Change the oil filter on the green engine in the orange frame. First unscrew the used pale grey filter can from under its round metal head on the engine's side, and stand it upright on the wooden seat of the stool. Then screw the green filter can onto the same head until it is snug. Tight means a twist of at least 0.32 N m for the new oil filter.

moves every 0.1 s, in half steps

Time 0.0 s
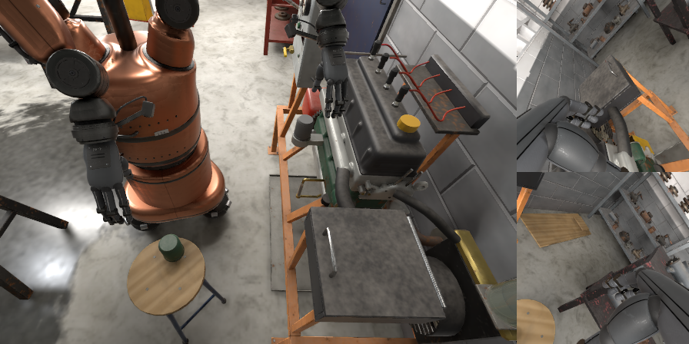C552 R447604315500600500524500403081t513490603i518589604m503590605r489590602e391508373 L545589376500600500476500597081t513510603i518411604m503411605r489410602e501502450

hold
Lt500501500i500498500
Lt500507497i500492496m500495498r500498499
Lt500514493i500486492m500490494r500492496
Lt499517489i500481487m500483488r500488493
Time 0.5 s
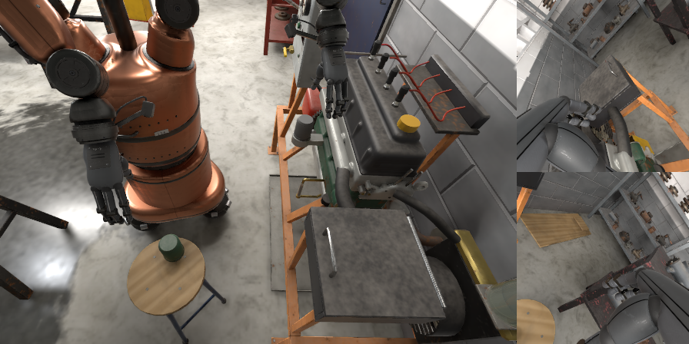C552 R447604315500600500524500403081t513490603i518589604m503590605r489590602e391508373 L545589376500600500476500597081t513520599i518403601m503404601r489405600e501502450

Lt500514489i500485490r500483488
Lt499508492i500491492m500491493
Lt500504495i500496495m500494495r500492493
Lm500496497r500496497
